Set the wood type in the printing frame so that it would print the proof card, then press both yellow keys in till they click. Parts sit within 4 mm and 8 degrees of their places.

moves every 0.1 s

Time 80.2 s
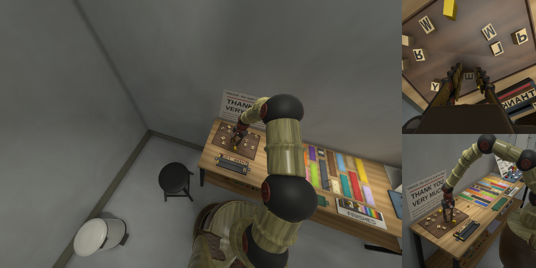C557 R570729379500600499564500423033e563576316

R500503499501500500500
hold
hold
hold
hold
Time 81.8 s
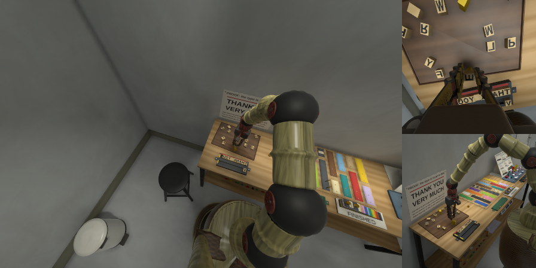C557 R570719369500600500589501454025e562565307

R502497453499448500500
R502498452499445500500
R501499453499445500500
R501499453499445499500
R501499454500446499500
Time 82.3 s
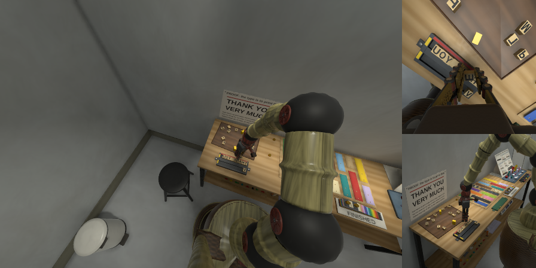C557 R570719345500600500586500551025e563557296

R501499457500451500500
R501500463499458500500
R501505474499470500500
R501509485499481500500e503504508
R500507493499491500500e502505509
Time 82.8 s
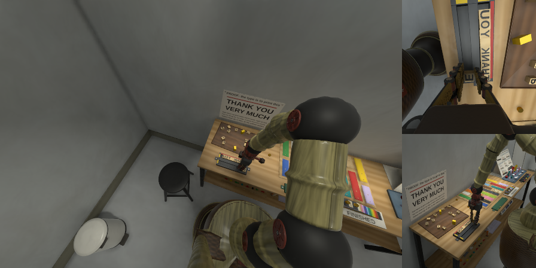C557 R570722329500600499535501594025e564556291

R500502497e501502505
hold
R501497498501500500500
R501498499
hold
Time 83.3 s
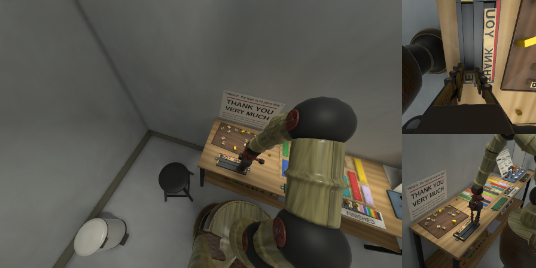C557 R570723328500600499533501594025e564556292

hold
hold
R500506499
R500512499
R501513499
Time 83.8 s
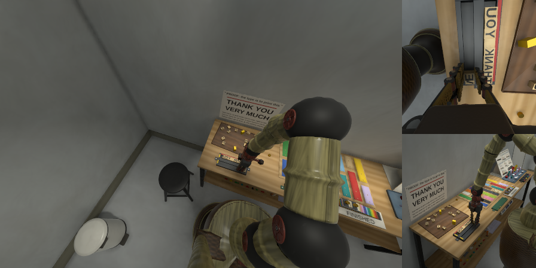C557 R570725328500600499533501594025e564559294

R501509499
R502506498
R503504498
R503503498
hold
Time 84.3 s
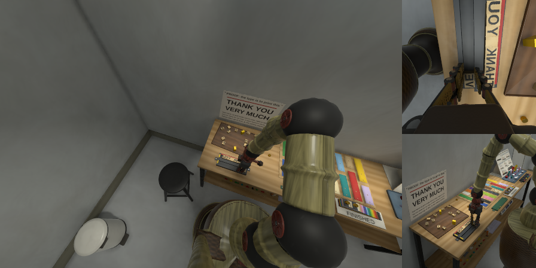C557 R571730328500600499533501594025e565562297

R502499499
hold
hold
R502500499500500500510
R502500499500500500508
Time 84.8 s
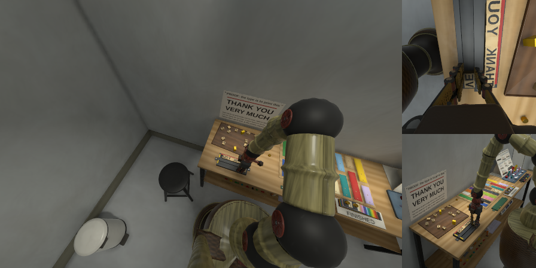C557 R571730328499600499533501594025e566562297

hold
hold
hold
hold
R500493498
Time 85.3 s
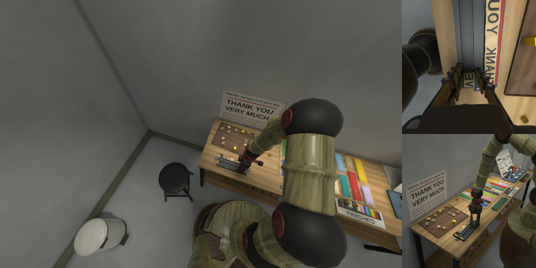C557 R572731328500600499533501594033e566562297

R500483499
R500478503
R499481510500502500500
R498489522500504500500
R497494537500507500500
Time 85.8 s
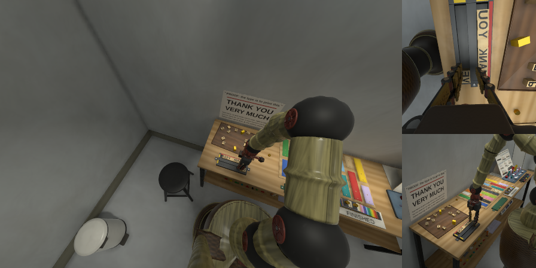C557 R571723333500600500536500593033e564557294

R495497547500509500500
R494498554500510500500
R494498556500510500500
R495498558501510500500
R495498558502511501500
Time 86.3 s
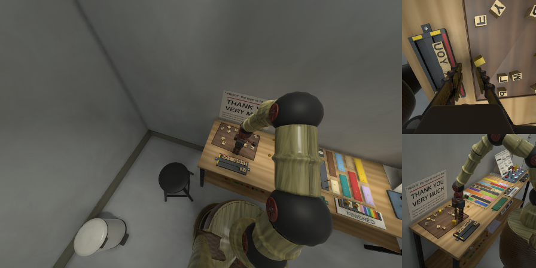C557 R568722359500600498550501586033e561565306

R495498557501511501500
R494498557501510500500
R494498558501510500500
R495498554501510500500
R495498548502509500500
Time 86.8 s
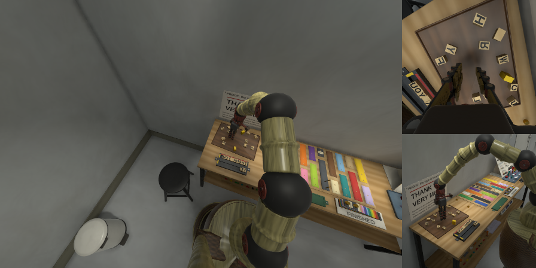C557 R564722393500600498568501573033e559578320

R496498537502507500500
R498498524501505501500
R500498512501503501500
hold
hold
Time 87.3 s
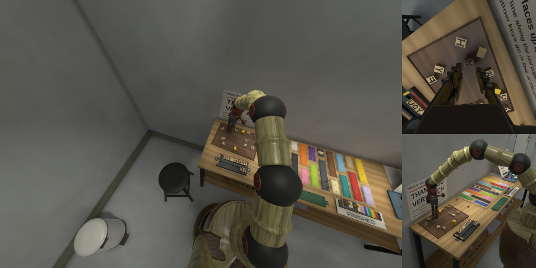C557 R563722405499600499574501567033e559585325

hold
hold
R501507499
R501516499
R501520499
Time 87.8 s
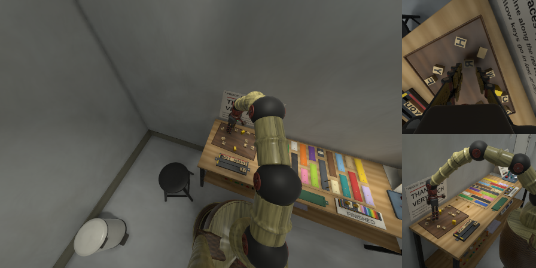C557 R563725405499600499574501567033e559587326

R500516499501500500483
R500509498
R500503498
hold
hold
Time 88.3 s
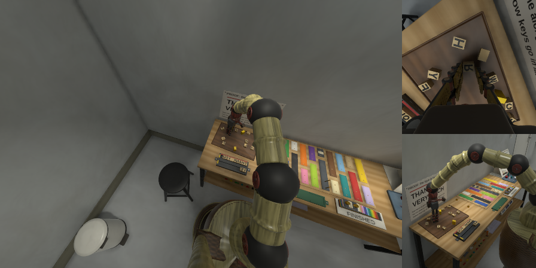C557 R563731405499600500574501567031e559590328

hold
hold
hold
hold
R501486499
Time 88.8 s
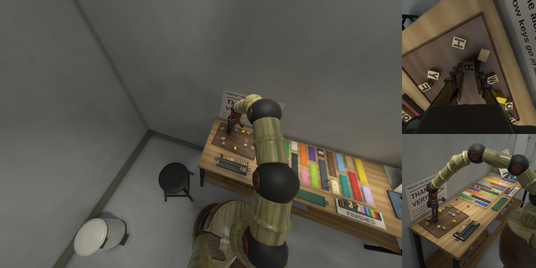C557 R563731405499600500574501568025e559590328

R501475498500501500500
R501470492500506500500
R501476484499513500500
R502485474500525500500
R502493464500535500500
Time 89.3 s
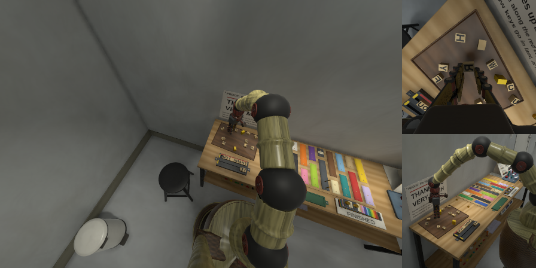C557 R563720399500600500586500550025e559579321

R502497455499542500500
R502497451499547501500
R502498449499549501500
R502498449499549501500
R502498450499549500500
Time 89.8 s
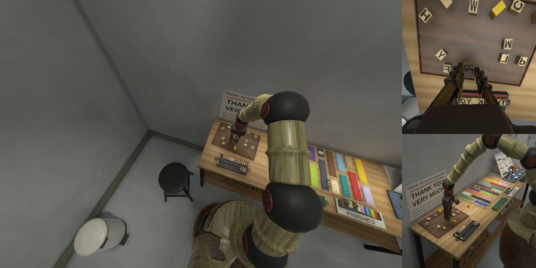C557 R564720374499600501594501467025e559567309

R502498450499550500500
R502499449499550500500
R502499450499549500500
R502498450499549501500
R502498450499549501500
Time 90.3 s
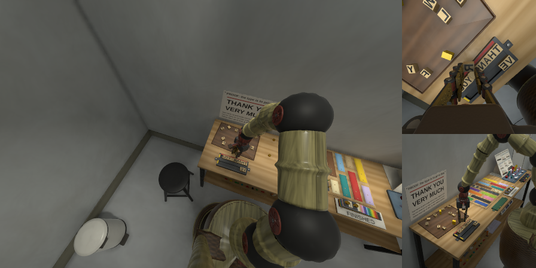C557 R565720350500600501538501408025e560558297

R502498455499544500500
R502500461499538500500
R502505473500527500500
R501510483499516500500
R501507493499507500500
